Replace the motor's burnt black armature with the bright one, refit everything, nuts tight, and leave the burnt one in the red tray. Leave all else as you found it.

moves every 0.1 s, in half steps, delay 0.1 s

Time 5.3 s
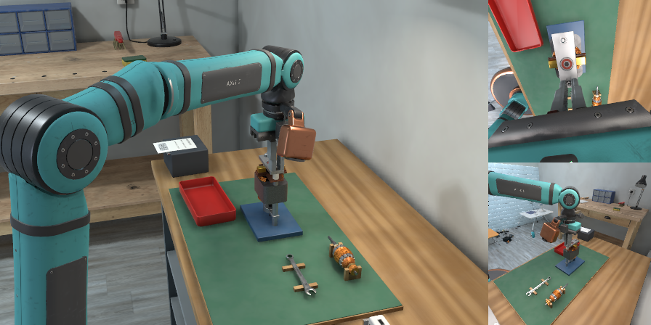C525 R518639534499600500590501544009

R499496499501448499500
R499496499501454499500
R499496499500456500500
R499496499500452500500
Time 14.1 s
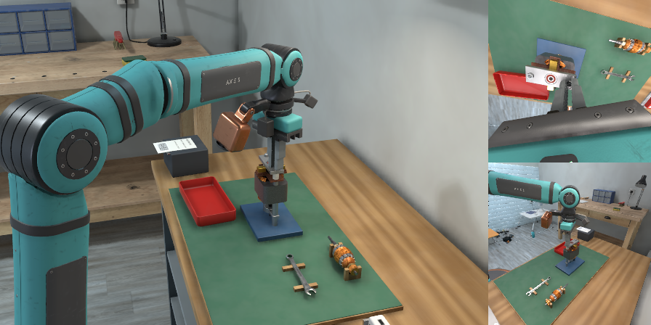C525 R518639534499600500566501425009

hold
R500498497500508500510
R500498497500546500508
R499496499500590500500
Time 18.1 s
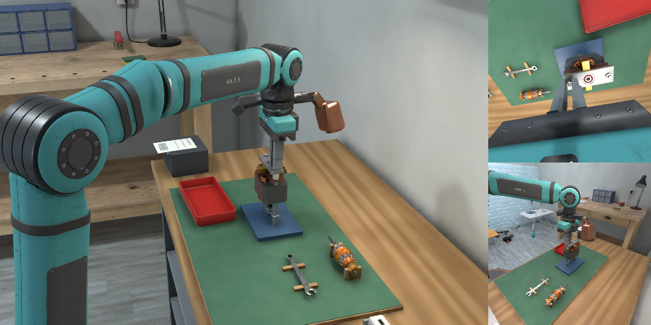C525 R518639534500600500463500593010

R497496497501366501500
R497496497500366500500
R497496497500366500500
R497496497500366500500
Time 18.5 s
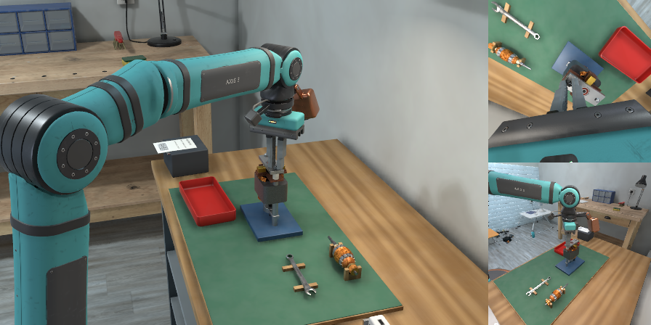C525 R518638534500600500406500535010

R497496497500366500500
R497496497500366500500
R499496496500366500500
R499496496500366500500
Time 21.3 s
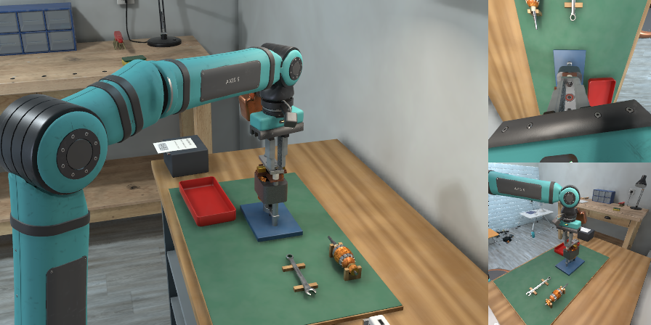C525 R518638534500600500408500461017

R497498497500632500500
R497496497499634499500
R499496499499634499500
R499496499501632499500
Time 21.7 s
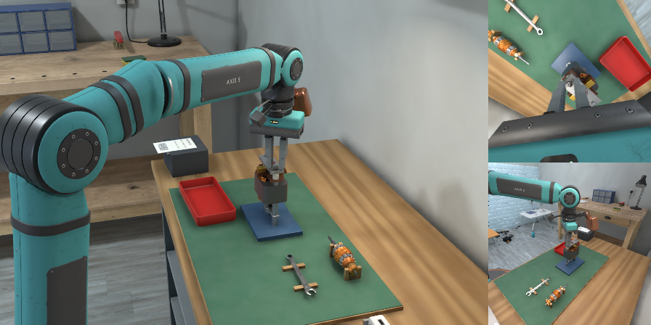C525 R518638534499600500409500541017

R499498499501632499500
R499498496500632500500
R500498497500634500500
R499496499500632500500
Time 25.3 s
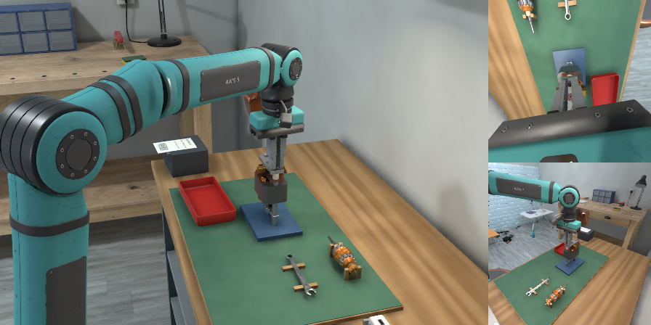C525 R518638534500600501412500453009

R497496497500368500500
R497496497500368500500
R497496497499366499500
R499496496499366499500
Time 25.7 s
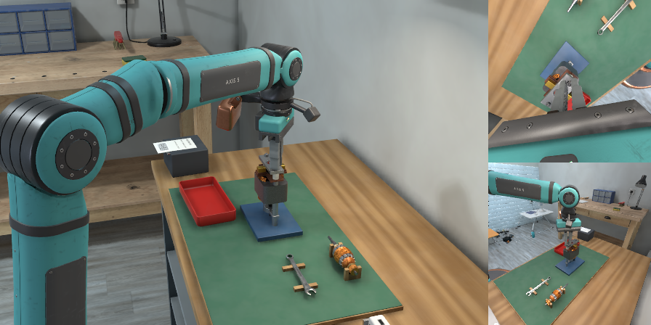C525 R518638534500600501474501403009

R499496496499368499500
R499496496500368500500
R500496497497396500500
R499496499499440499500
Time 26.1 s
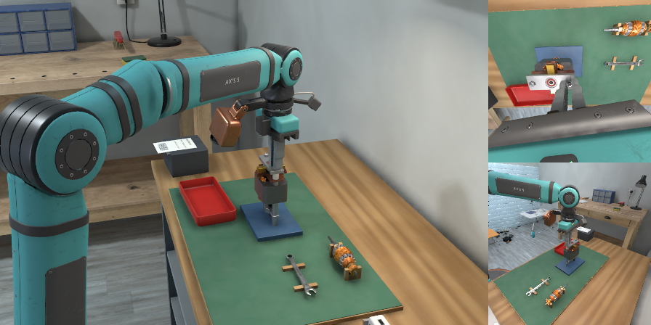C525 R518638534500600501553501415009

R499496499499478499500
hold
hold
R499496499500508500510
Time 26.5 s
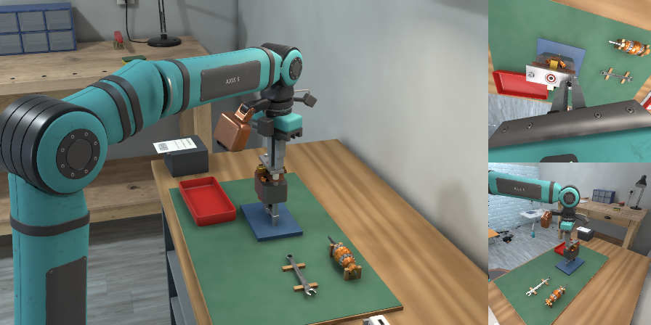C525 R518638534500600500566500425009

R499496496500546500508
R499498496500590500500
R497498497500620500500
R499498499500632500500
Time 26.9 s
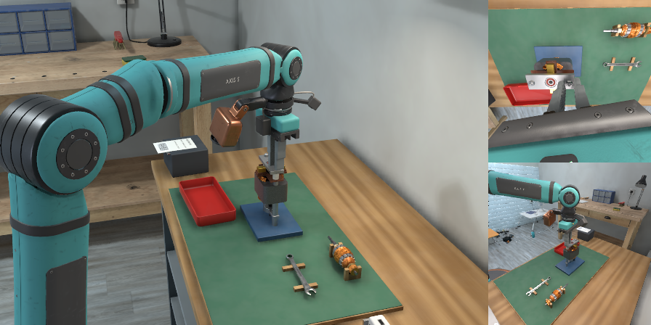C525 R518638534500600500538500407017

R499498499501634501500
R500498497501634501500
R497496497500634500500
R497496497500634500500
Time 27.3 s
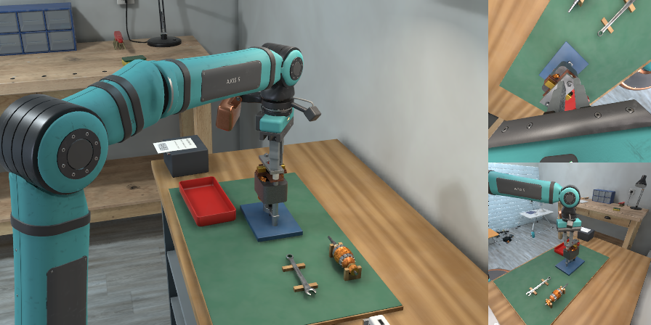C525 R518638534499600500458500409017

R497496497501634499500
R500498497501634499500
R499498499500634500500
R499498499500634500500
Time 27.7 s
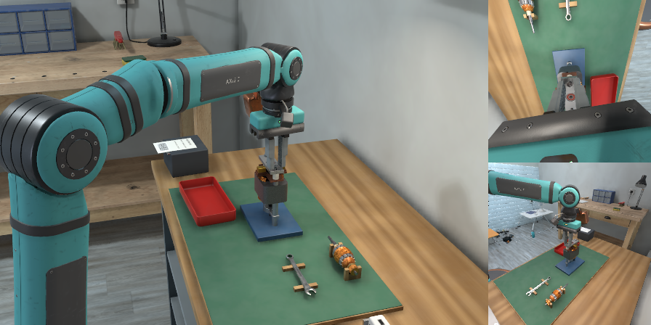C525 R518638534500600500405500470017

R499498499500634500500
R497496497500636500500
R497496497500636500500
R497496497499634499500
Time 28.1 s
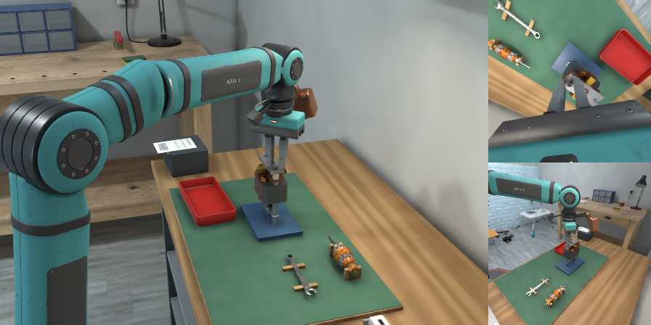C525 R518638534499600500414499551017

R500498497499634499500
R499498499499634499500
R499498499500634500500
R497496497500634500500
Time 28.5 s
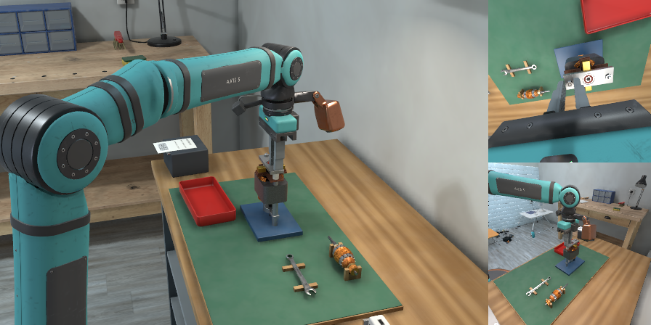C525 R518638534500600500480500598017

R497496497500634500500
R499496499500634500500
R499498499500634500500
R499498499500634500500
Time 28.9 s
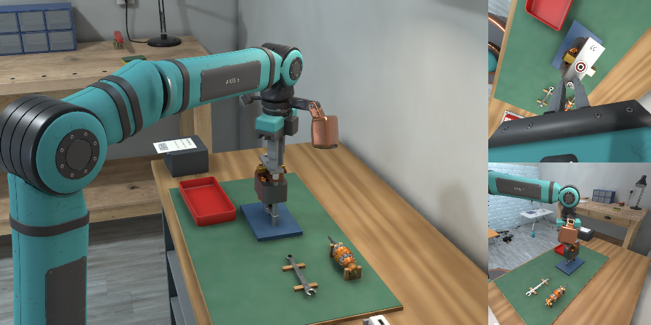C525 R518638534500600501558500581017

R500498497499632501500
R500496497499596501500
R499496499500548500483
R499496499500480500500
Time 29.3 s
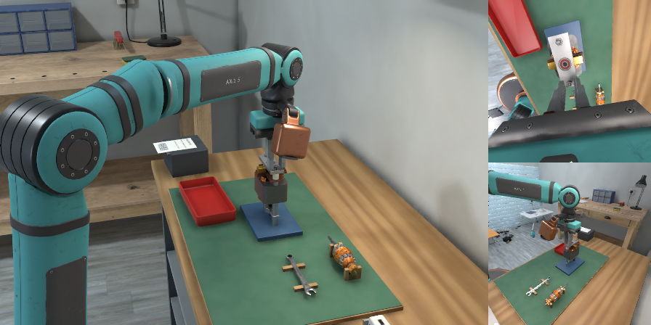C525 R518638534500600500597500524017

R497496497500422500500
R497498497500384500500
R497498497500370500500
R497498497501366499500
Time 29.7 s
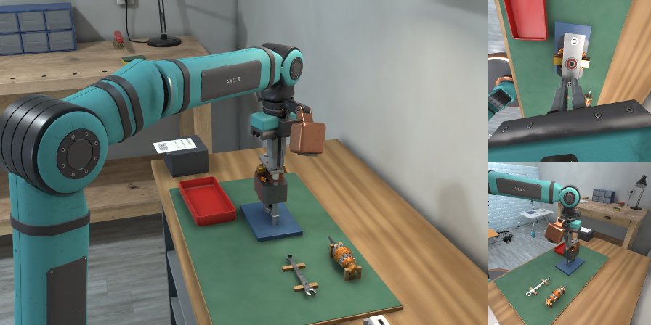C525 R518638534500600500577500564009

R497498497501366499500
R497498497501366499500
R497498497500366500500
R497498497500366500500
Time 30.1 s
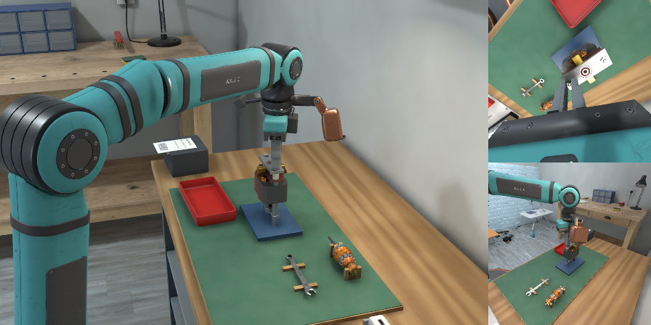C525 R518638534500600500504500600009

R497498497500366500500
R497498497500366500500
R497498497500366500500
R497498497501368501500
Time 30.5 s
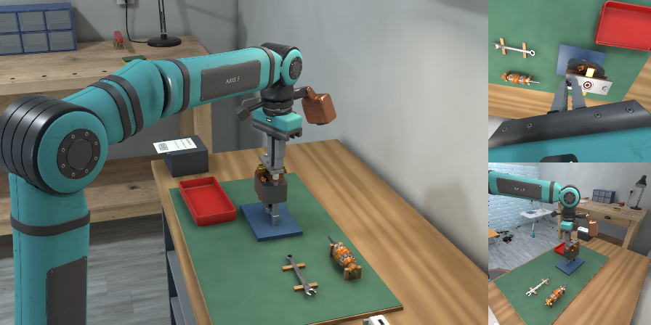C525 R518638534500600500429500571009

R497498497501368501500
R497498497501366501500
R497496497500366500500
R497496497500366500500
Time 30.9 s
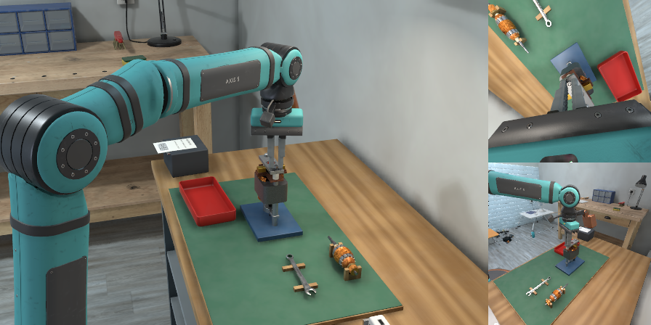C525 R518638534500600500400500496009

R497496497500366500500
R497494497500366500500
R497494497500368500500
R497492497500370500500
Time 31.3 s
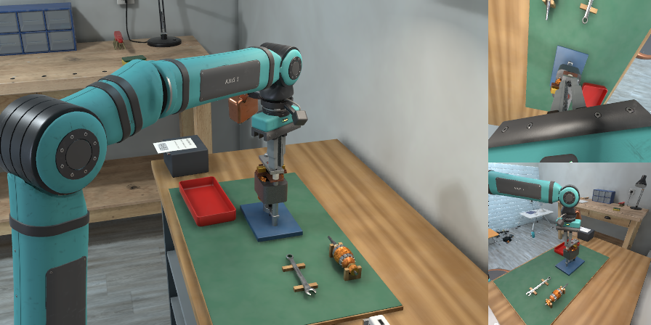C525 R518638534501600500436501424009

R500492497499404501500
R500496497499448501500
hold
hold
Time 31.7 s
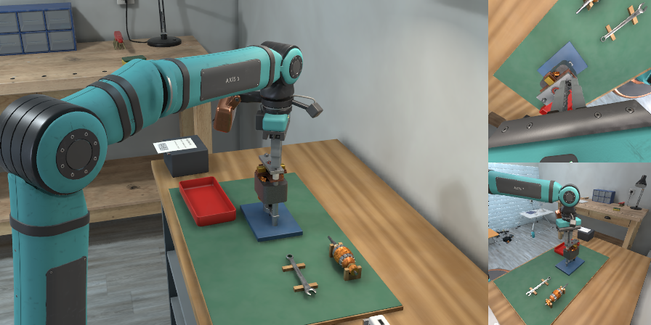C525 R518637534500600500483500402009

R497496497
hold
R500484497
R503468497
R522454494500506500500
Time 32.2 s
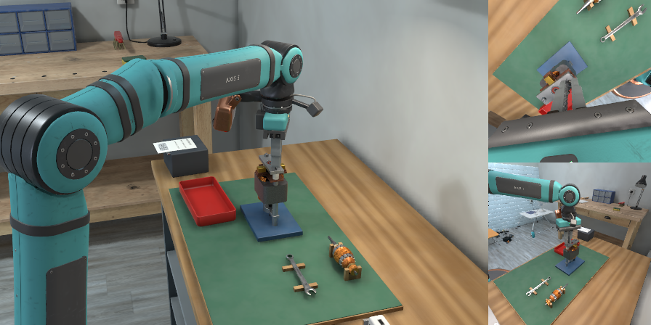C525 R518636534500600500483500401009

R543446491500514500500
R570462485500526500500
R590486483500538500500
R597526482500550500500
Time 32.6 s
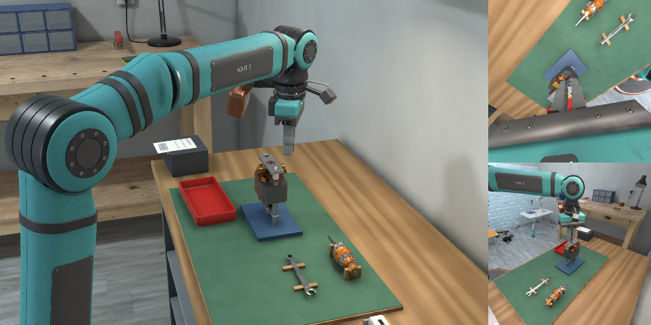C525 R526629532499600500473500404009

R594562482501558499500
R580592484500562497500
R563610486500562497500
R546620491499562499500
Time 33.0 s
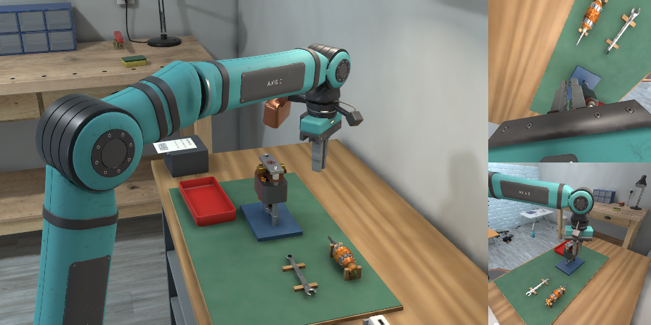C525 R543640530500600500441500419009

R533626492500562500500
R522626494500558500500
R513622496501550499500
R506604497501534499500
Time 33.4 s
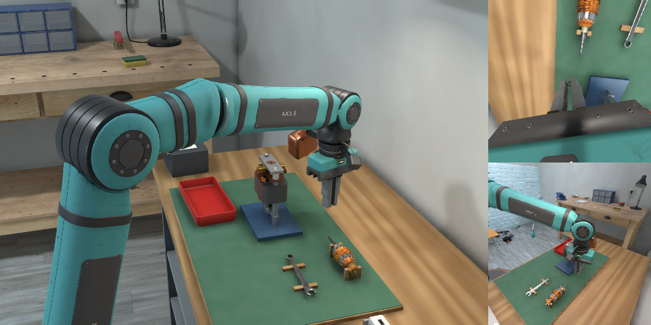C525 R549663529499600500415499447009

R503582497501520499500
R500556497
R499536496
R497518497
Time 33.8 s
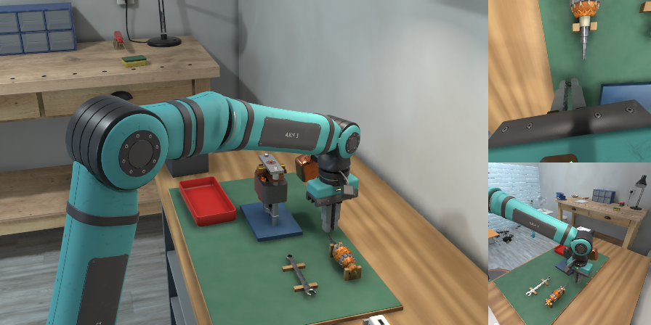C525 R550678529500600500409500458009

R499506499
hold
hold
R499498499500500500511
hold
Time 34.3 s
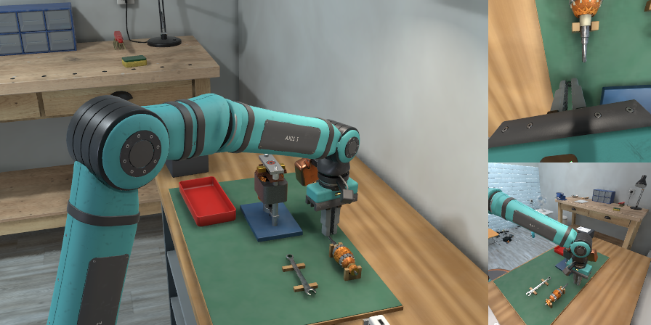C525 R549679529500600500409500457009

hold
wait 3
R499478499500502500500
R499456499500510500500
R497428500500538500500
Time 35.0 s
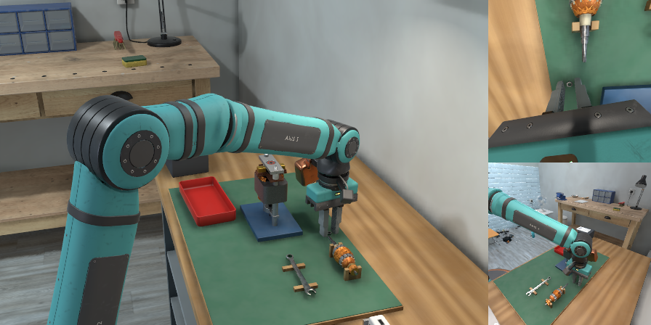C525 R549679529500600500409500458020

R493412501500572500497
R490410504500602500500
R486418505500618500500
R483426508500626500500
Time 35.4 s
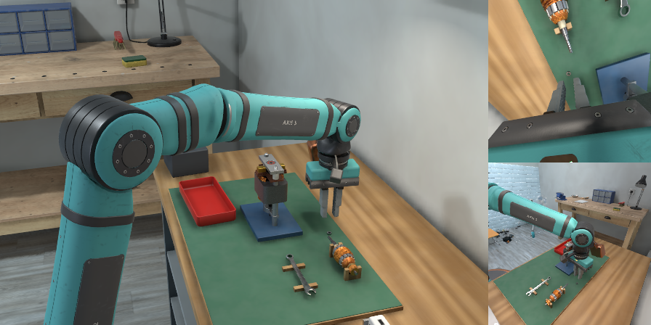C525 R549665529500600500400500493017

R480430510500630500500
R475434512500630500500
R474436513500628500500
R470440514500626500500
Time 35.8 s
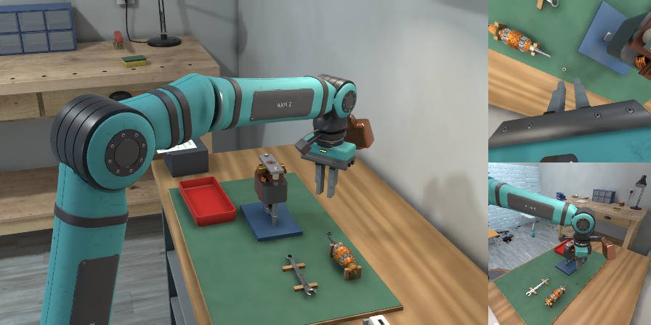C525 R545653531499600500425499566017

R470442517499624499500
R464446520499624499500
R461450522500624500500
R456452524500626500500
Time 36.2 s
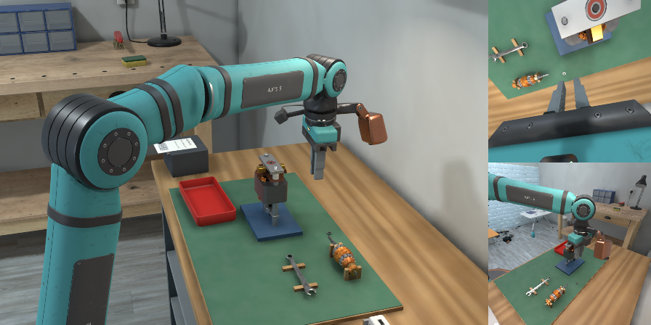C525 R540643534500600500493500600017

R455456525500626500500
R452460528500624500500
R451466529501622501500
R448472529501620501500
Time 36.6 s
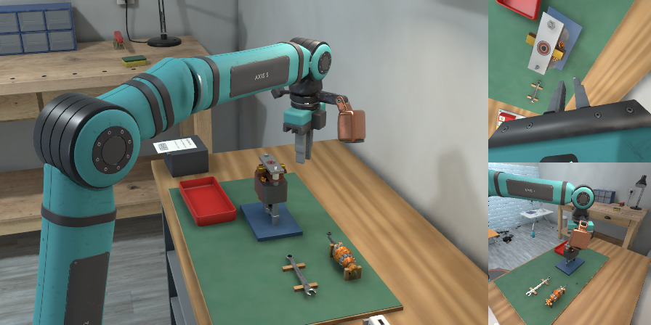C525 R532636539501600500565500576017

R445478531500620503500
R439482534500618503500
R436490537500604500500
R435500538500578500500
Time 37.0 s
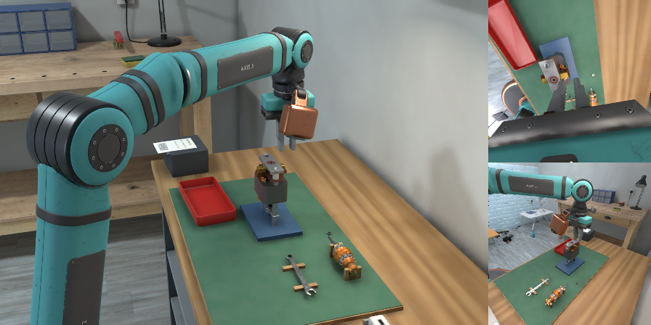C525 R523632545500600500599500512017

R446510530500548500500
R468518518501524501500
R486518505
R496512498
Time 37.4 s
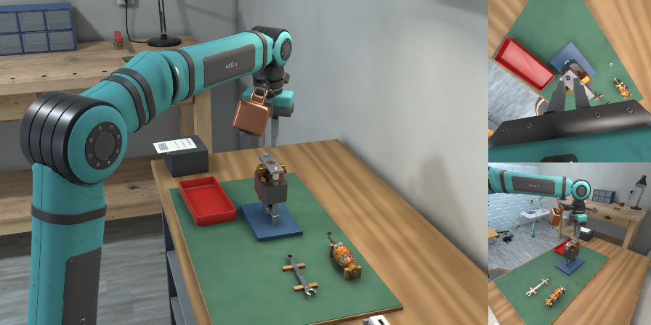C525 R513633551501600500597499475017

hold
R499500499
hold
hold
hold
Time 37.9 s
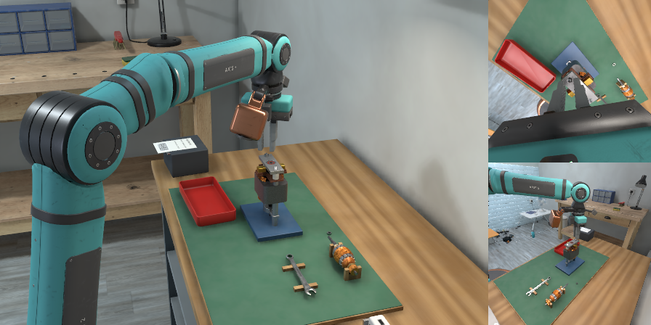C525 R513635551500600500597500475017

R499506499
R499514499
R499518499
R497514497
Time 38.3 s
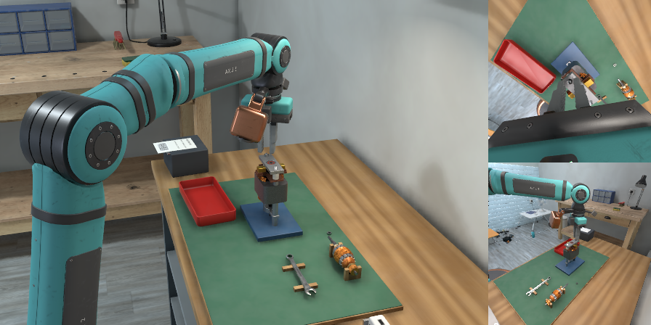C525 R513637551500600500597500475017

R499508496
hold
hold
R499498499500500500483
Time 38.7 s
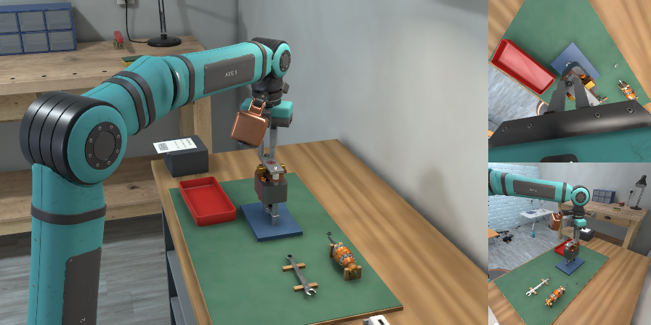C525 R513639551500600500597500475017

hold
hold
hold
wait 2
R500496497500454500500
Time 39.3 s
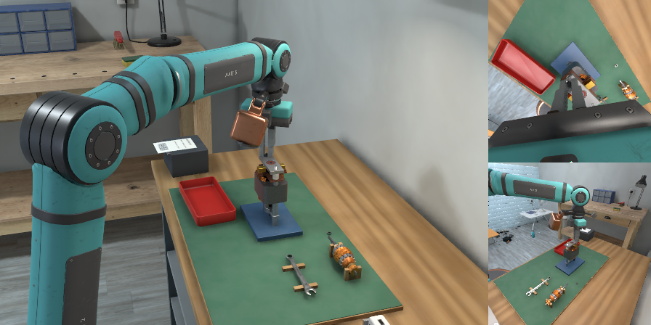C525 R513639551500600500597500475009

R500496497500408500500
R500496497500376500500
R500496497501374499500
R500496497501398499500
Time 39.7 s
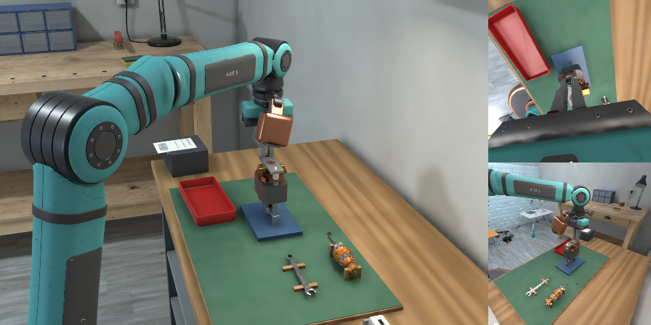C525 R513639551499600500596501528009

R500496497501426499500
R500496497500448497500
R500496497500454497500
R500496497501456499500
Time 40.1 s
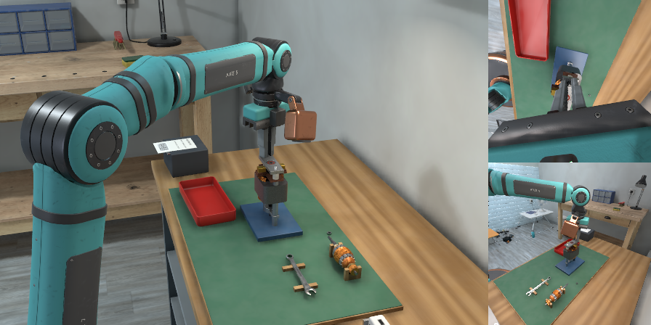C525 R513639551499600500573500568009

R500496497501454499500
R500496497501430499500
R500496497501400499500
R499496499501378499500
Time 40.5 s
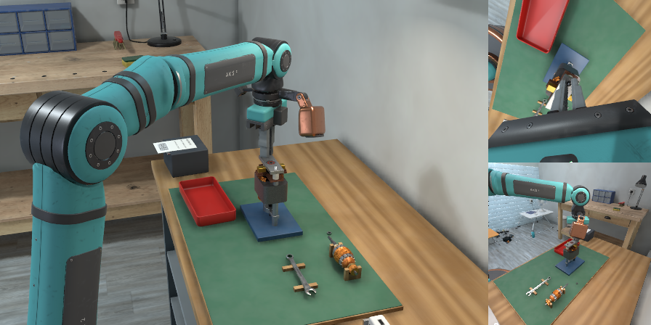C525 R513639551499600500544500590009

R499496499501370499500
R499496499501368499500
R499496499501366499500
R499496499501366499500
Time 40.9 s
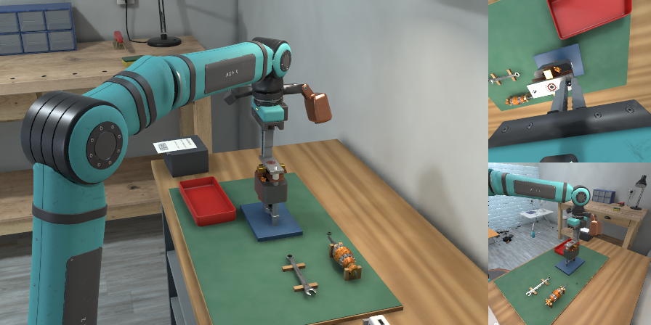C525 R513639551499600500467500594009

R499496499501366499500
R499496499501366499500
R499496499500366500500
R499496499500368500500
